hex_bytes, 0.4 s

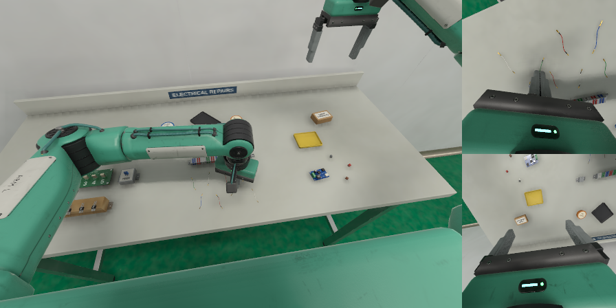R 264 242 514, 0 100 0, -99 0 -14, 110. L 15 540 301, 0 100 0, -95 0 33, 1. Camera 552, 0 79 61, 100 0 0

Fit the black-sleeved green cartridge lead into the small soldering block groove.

80080080080080080000077F80071F7FD7FA781FF9
